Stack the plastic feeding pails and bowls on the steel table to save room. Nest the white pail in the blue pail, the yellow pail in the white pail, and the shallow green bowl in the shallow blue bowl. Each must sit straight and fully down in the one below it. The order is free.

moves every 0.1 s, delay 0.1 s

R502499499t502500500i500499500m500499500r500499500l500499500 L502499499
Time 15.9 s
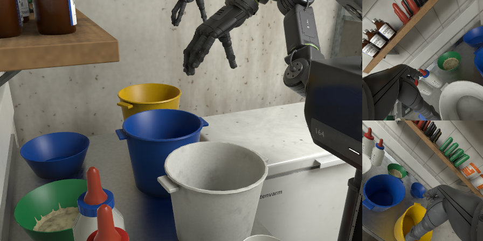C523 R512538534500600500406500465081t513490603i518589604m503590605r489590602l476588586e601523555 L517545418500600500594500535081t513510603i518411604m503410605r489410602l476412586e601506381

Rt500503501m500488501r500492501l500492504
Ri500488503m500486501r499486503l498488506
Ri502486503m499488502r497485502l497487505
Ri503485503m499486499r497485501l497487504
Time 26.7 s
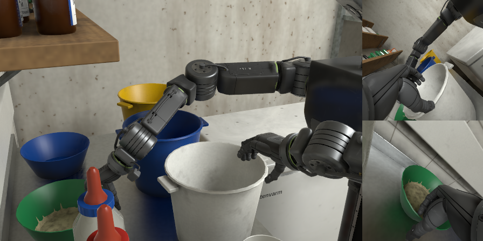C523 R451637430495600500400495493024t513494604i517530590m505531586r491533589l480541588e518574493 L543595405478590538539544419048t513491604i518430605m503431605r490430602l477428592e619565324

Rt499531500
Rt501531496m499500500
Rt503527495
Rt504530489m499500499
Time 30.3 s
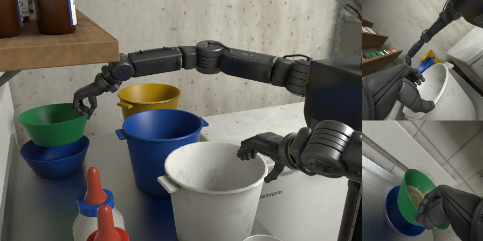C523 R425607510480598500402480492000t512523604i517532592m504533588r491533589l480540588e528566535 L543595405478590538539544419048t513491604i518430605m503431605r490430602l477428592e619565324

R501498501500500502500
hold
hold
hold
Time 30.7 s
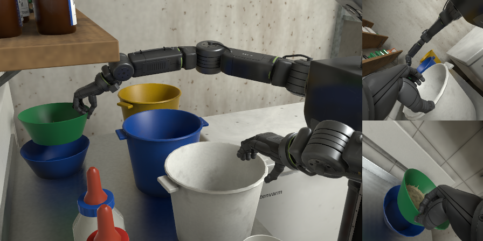C523 R424607511479598500403479492000t512523604i517532592m504533588r491533589l480540588e529566535 L543595405478590538539544419048t513491604i518430605m503431605r490430602l477428592e619565324

hold
hold
R502498498
hold
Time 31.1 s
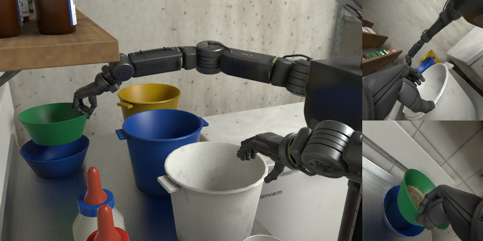C523 R424607511478598500403479492000t512523604i517532592m504533588r491533589l480540588e529566535 L543595405478590538539544419048t513491604i518430605m503431605r490430602l477428592e619565324

hold
R502498499
hold
hold
hold
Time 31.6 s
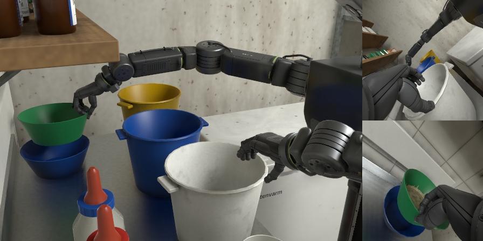C523 R424607510478598500403479492000t512523604i517532592m504533588r491533589l480540588e529566535 L543595405478590538539544419048t513491604i518430605m503431605r490430602l477428592e619565324

R500506498502500501500
R497516496503501501500
R494528495504501501500e491508484
R493536495505501502500
R495538496
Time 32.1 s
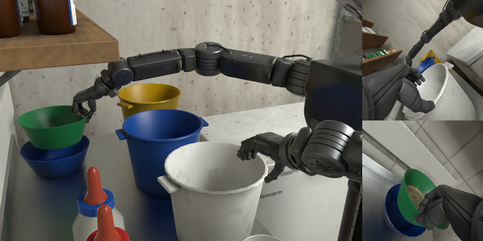C523 R423612510478598502403478492000t512523604i517532592m504533588r491533589l480540588e527568533 L543595405478590538539544419048t513491604i518430605m503431605r490430602l477428592e619565324

R498537497
R501531499
R502525500
R502517500
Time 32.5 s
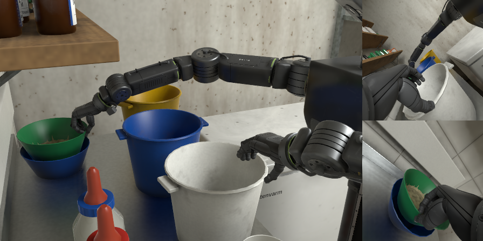C523 R422623509477597506403478492000t512523604i517532592m504533588r491533589l480540588e525572530 L543595405478590538539544419048t513491604i518430605m503431605r490430602l477428592e619565324

R502510500
hold
R502501500
hold
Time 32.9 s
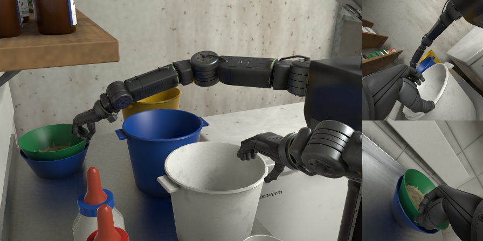C523 R422629509477597506403478492000t512523604i517532592m504533588r491533589l480540588e525575529 L543595405478590538539544419048t513491604i518430605m503431605r490430602l477428592e619565324

hold
hold
R502498500500500500500t503518495i501517512m500516514r499516511l497516504
Rt501493501i501535515m499530518r500524512l497520504
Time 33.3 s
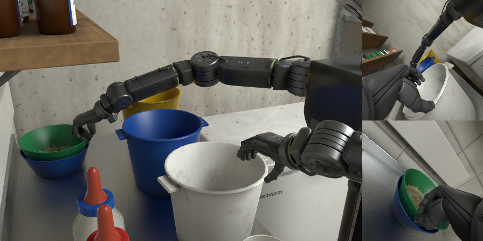C523 R422629509477597506403478492000t512523604i517532592m504533588r491533589l480540588e525575529 L543595405478590538539544419048t513491604i518430605m503431605r490430602l477428592e619565324

R503497500t501489501i502541512m499535516r500526510l498521503
R503497500t500482501i499526503m499525506r499515504l499512501
Rt500492500i499504499m500507500r498510502l500507500
R503498500t500498500i499494499m500498499
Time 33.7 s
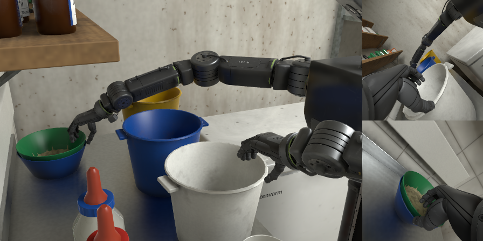C523 R422629509477597506403478492040t513516605i518571606m503567607r491559601l477563592e525574530 L543595405478590538539544419048t513491604i518430605m503431605r490430602l477428592e619565324

Rt500501500i500493500m500495499
hold
hold
R503488499t500497500i500503500m500503500r500504500l500504500 L500507501t500497500i500503500m500503500r500503500l500502500
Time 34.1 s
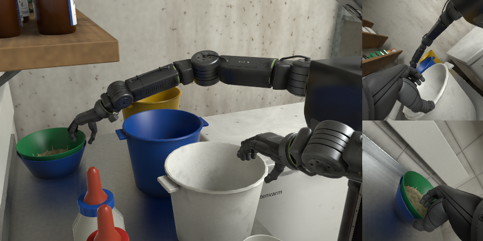C523 R422628509477597506403478492037t513514604i517565605m503564605r489564603l477566592e525574530 L543595405478590538539544419048t513491604i518430605m503431605r490430602l477428592e619565324

R507476500t500494500i500505500m500506500r500506500l500506500 L499515502t500495500i500505500m500505500r500505500l500505500
R514463504m500505500 L498523503i500505500m500505500r500505500e492506501
R524455509500500501500 L498527504t500496500i500505500m500505500r500505500l500504500e491507501
R536452516500501502500 L499528504t500496500i500505500m500505500r500505500l500504500e490508502
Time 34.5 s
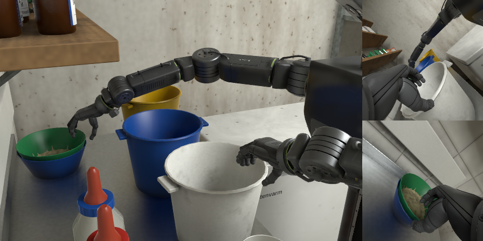C523 R424623509477597506403478492046t513510604i517568606m503569605r489569603l477571592e527572533 L542599405478590538539544419040t513487604i518434605m503435605r490434602l477432592e618567324

R546452523499502504500 L499526503t500496500i500505500m500505500r500505500l500504500e492509501
R552455528499502505500 L500523503t500496500i500504500m500505500r500505500l500504500e493508501
R556457530499502505500 L499518502t500496500i500504500m500505500r500505500l500504500
R557459531499502505500 L500512501t500496500i500504500m500505500r500505500l500505500
